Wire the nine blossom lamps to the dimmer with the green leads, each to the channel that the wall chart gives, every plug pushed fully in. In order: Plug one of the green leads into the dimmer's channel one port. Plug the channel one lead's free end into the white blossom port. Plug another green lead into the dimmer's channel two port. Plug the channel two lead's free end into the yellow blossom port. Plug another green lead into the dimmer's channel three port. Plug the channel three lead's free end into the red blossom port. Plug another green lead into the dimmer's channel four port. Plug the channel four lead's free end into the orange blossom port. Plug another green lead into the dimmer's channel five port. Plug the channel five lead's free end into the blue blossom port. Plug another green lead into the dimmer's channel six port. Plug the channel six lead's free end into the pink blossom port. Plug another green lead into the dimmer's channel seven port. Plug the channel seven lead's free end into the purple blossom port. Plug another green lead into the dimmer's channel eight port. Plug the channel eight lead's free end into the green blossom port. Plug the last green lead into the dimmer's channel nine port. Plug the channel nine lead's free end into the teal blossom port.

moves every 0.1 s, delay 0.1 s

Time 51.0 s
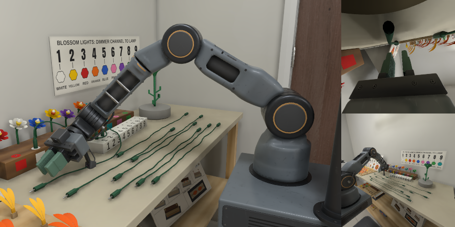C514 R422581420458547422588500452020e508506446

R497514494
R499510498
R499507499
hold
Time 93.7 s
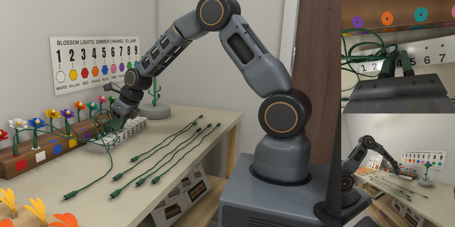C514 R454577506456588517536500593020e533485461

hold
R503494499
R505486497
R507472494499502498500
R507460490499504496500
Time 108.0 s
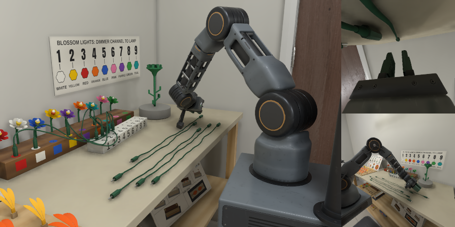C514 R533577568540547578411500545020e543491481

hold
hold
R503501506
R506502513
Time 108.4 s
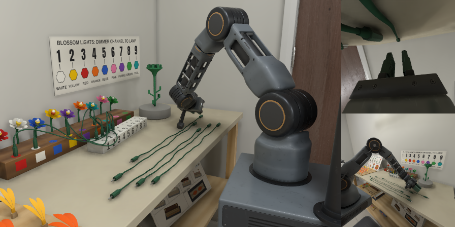C514 R533577569540547578411500545020e543492482

R510505522
R511509526501501501500
R510514522
R507516515500500500500
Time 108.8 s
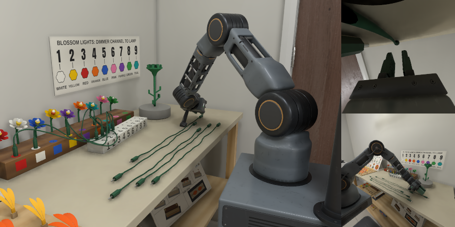C514 R537581578541547578412499547020e545497488

R503514507
R501510502
hold
R500501500
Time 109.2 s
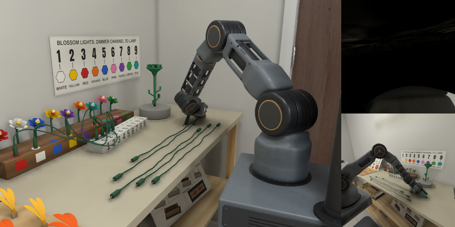C514 R538585580541547578411500546020e544500491

hold
R500501500500500500480
hold
hold
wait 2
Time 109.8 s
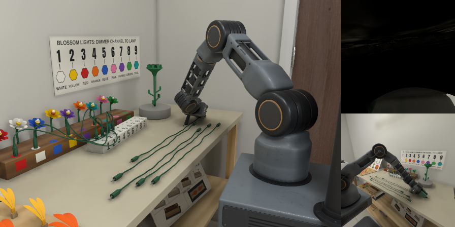C514 R538585580541547578411500546011e544500491

hold
hold
hold
R498495499499501501500
R496488497498502501500
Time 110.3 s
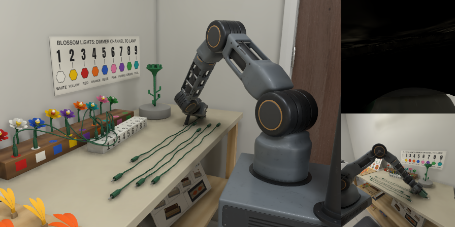C514 R538584580541547578412500547010e544499490

R487481491494507504500
R477481482489513507500
R467484474484518511500
R461488469482520514500
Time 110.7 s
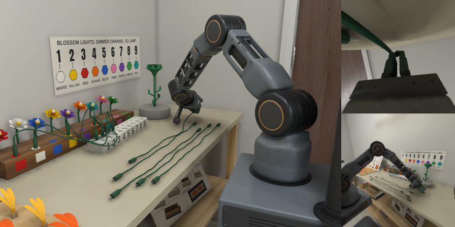C514 R530577573548562562421499561010e542496485

R458490467482521516500
R459492466483521517500
R460492466485521518500
R461492465486521519500
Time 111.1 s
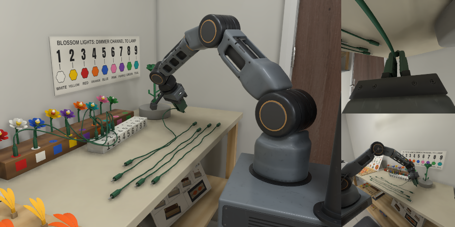C514 R512573559543585531443499582010e537496483

R462493464488522521500
R463493465490522521500
R464493464491522522500
R464494463493521522500
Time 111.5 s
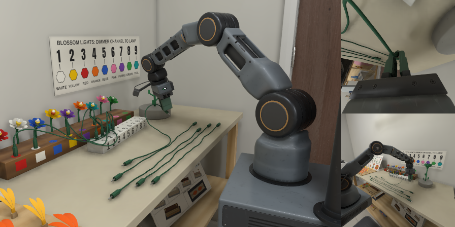C514 R496570544520598507472499596010e537494479

R465494462495522523500
R466494462497522523500
R466495461499522523500
R465496461500522523500
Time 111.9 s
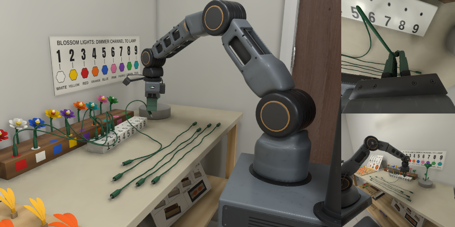C514 R481568528487599502504499600010e540485471

R464498462502521523500
R463501466504520522500
R463506477504516517500
R465510490503511510500
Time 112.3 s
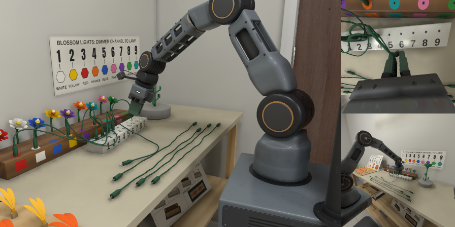C514 R465568514460590514531500595010e541480462

R474510498501505505500
R484507501
R494504502
R497502502
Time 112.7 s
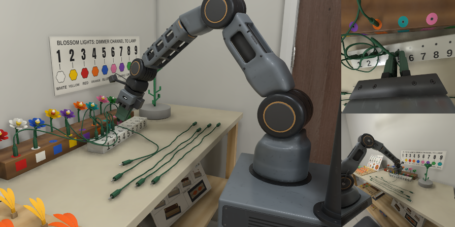C514 R457571514456588516536500593010e536483463

hold
hold
hold
hold
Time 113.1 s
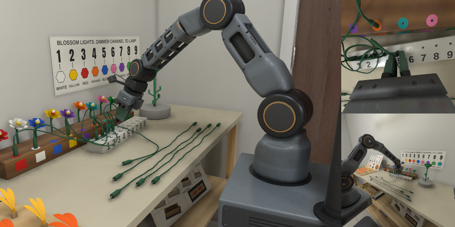C514 R457571514456588516536500593010e536484463

hold
R500501500
R500504499
R500506499501500501500
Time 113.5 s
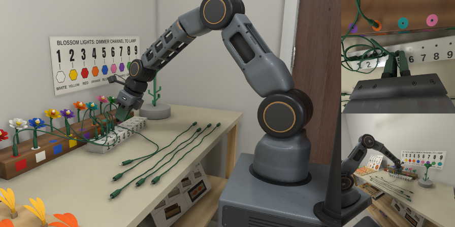C514 R457572514456588516536500593010e536484463

R500506500
R500505500500500500500
R500505500
R500506500
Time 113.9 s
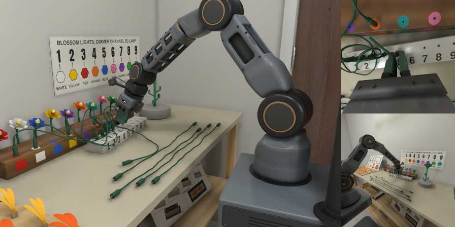C514 R457574514456588517535500593010e535484464

R501507500
R501507500
R501507500
R501508500
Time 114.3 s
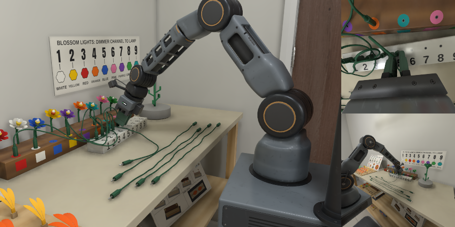C514 R457576514455588517535500593010e534485464

R501510500
R501508500
R501507500
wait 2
R501503500
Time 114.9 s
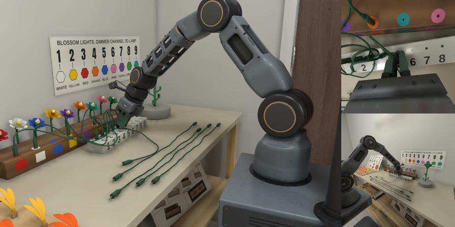C514 R457577514455587517535500594010e534485464

R500501500499501498514
R500500500499500499510
R500500500500500499500
hold
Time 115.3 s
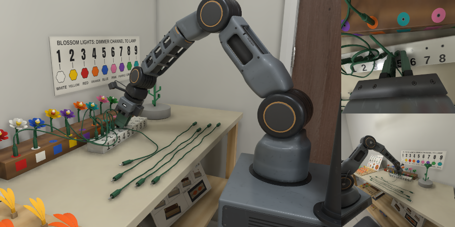C514 R457577514456588517536500593024e534486464

hold
hold
hold
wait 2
R503494499
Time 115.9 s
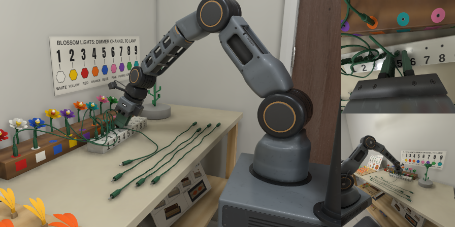C514 R457577514456588517536500593020e534485464

R506485497499502498500
R508472493497508494500
R509463490495515490500
R509457487491522485500
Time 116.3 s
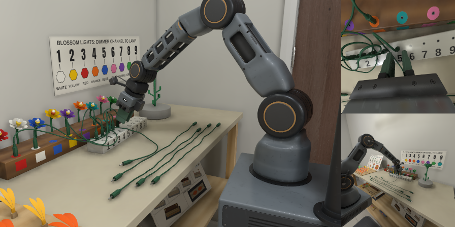C514 R459569512463591518543500590020e538481460

R508457485487527482500
R506462483484530481500
R505469481482531482500
R505477480480531484500
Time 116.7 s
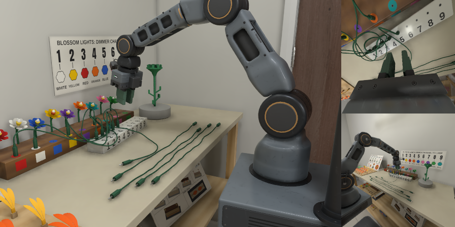C514 R463552505492599508575501566020e535482459

R505484479478531487500
R505493477476531489500
R506500476475531492500
R507508475475531495500
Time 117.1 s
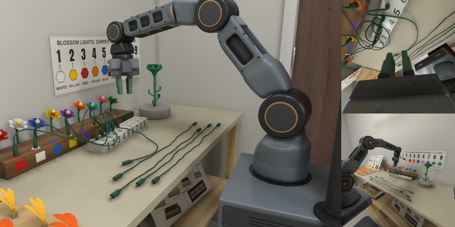C514 R465546496506597476597501525020e532486463

R509513475475531498500
R510519473475531501500
R511523473476530504500
R512527473478529506500
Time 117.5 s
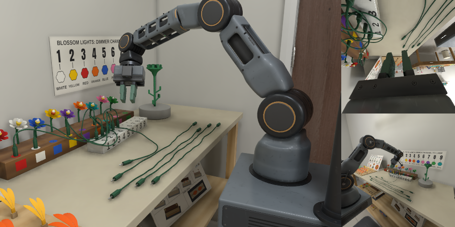C514 R469553485488582444598501480020e538483464

R513530473479528508500
R514532472481527509500
R515532472484525510500
R515530474488521509500
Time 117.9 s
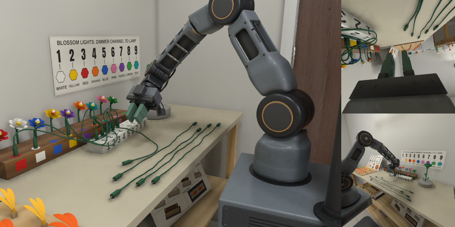C514 R474566473454560434582500443020e543480463

R514527477491516507500
R509520485495508504500
R504514493498503502500
R501508498
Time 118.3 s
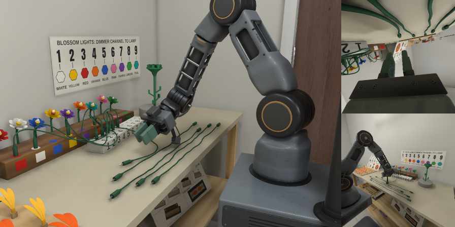C514 R479576464437547438570500429020e542481465

R500503499
hold
R500501500
hold
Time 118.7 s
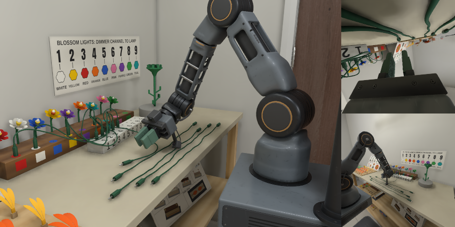C514 R479577464437547438570500428020e542482465

hold
hold
R497500497
R494501492
R489503486
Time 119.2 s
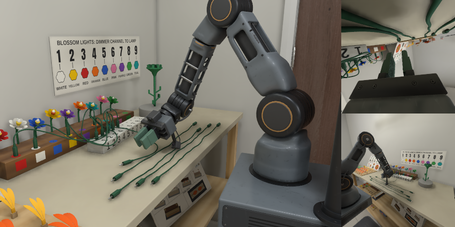C514 R478578463437547438570500428020e541482465

R485505482500501500500
R484508481
R486511483
R490513489
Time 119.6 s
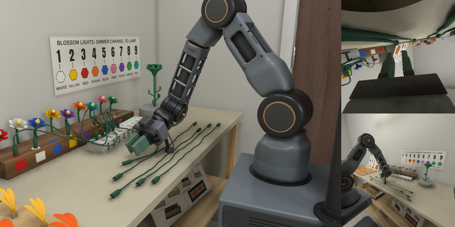C514 R471581455436547439569500428020e535484462

R495514494
R498511498
R499506499
hold
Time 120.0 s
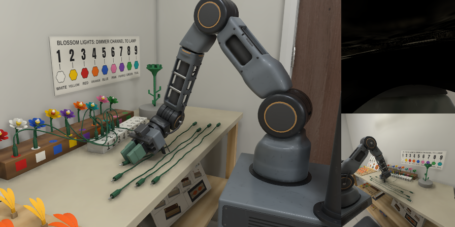C514 R470585453436547439569500428020e532486463

hold
R500502500500500500480
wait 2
R500502500500500499500
hold
